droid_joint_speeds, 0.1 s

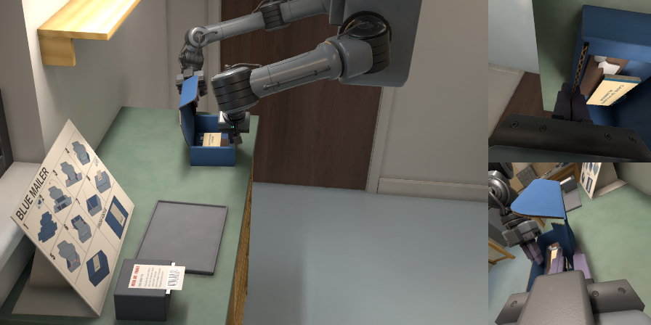R joints 57 37 -69 65 -61 46 31, 533 -103 120, -14 93 -33, 97 6 -23, 17. L joints 78 28 -110 109 -39 -12 75, 382 -28 42, 2 -49 -87, 100 5 0, 7. Torso joints 605. Base. Camera 223 1694 993, 6 -86 -51, -100 -9 3

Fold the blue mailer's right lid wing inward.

[-0.02, 0.01, 0.03, 0.05, 0.01, -0.02, 0.02, 1.00, 0.01, 0.01, 0.00, 0.00, 0.00, 0.01, -0.01, 1.00, 0.000, 0.000, 0.000, 0.00]
